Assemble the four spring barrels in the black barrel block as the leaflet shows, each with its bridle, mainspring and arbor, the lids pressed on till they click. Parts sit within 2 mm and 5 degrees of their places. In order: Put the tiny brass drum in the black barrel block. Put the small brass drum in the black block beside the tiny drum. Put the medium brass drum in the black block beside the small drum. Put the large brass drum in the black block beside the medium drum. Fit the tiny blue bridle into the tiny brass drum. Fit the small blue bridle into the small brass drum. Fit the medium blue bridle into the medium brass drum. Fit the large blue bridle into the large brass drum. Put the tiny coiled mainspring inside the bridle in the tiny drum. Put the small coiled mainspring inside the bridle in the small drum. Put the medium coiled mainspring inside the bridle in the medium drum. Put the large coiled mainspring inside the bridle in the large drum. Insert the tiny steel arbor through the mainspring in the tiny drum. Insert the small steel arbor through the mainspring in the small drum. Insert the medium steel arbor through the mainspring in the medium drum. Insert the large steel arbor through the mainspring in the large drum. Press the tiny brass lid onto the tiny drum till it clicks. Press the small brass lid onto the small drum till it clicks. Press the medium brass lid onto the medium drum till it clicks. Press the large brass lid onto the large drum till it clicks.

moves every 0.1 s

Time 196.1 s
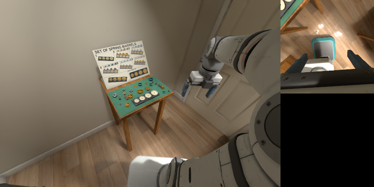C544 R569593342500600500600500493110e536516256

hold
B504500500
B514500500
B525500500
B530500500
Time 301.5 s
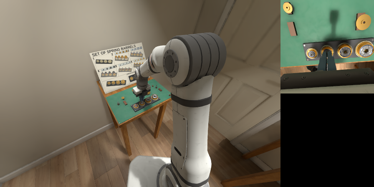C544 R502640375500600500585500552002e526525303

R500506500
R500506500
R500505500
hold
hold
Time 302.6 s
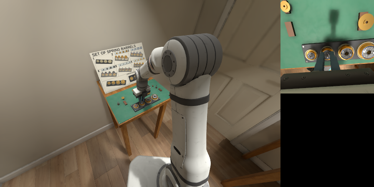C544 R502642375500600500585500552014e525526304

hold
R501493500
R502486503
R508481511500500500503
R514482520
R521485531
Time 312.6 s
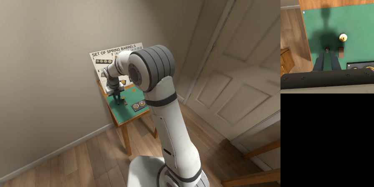C544 R458639376500600500585500552017e506534309

R499505501
R498509502
R498511502
R499508501
R500505500
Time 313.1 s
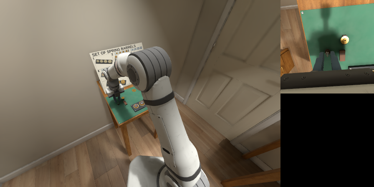C544 R458643377500600500585500552017e504535311

hold
R500501500
R500500500500500500482
hold
hold
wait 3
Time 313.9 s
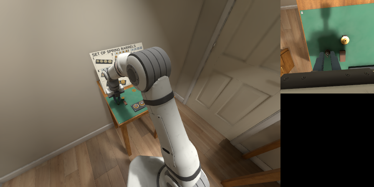C544 R458643377500600500585500552012e504536311

hold
hold
hold
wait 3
R502493500
R505486501
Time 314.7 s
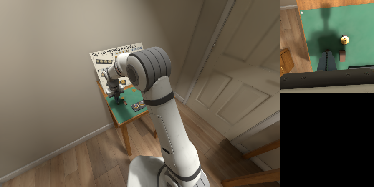C544 R458643377500600500585500552003e505535311

R515483503
R527486505
R539490508
R547491509
R550493510
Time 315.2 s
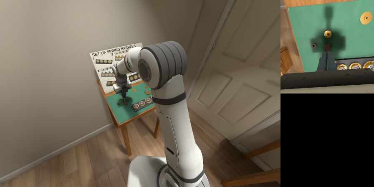C544 R473636380500600500585500552003e513531308

R551495510
R551497510
R551497510
R551498510
R550498511
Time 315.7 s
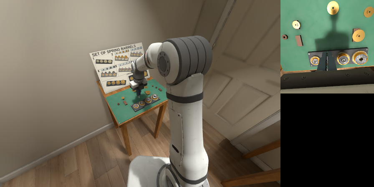C544 R499634385499600500585501552003e524528307

R550500511
R549500510
R544501508
R537501507
R526502505
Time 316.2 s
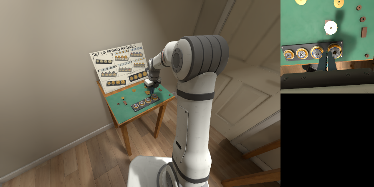C544 R523634390499600500585501552003e533528309

R516501504
R508501502
R504501501
R502501500
hold
